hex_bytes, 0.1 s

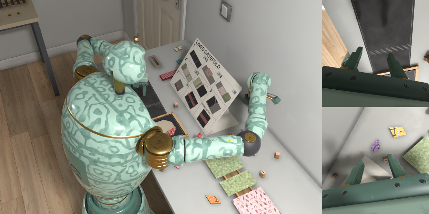R 419 1101 1006, 9 99 8, -22 9 -97, 57. L -111 1186 1226, 0 100 -1, 100 0 -5, 60. Base. Camera 1270, 1 73 69, 100 -1 0

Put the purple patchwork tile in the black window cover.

8087DF91D7B27B684A7C5800800800800800800749800800800
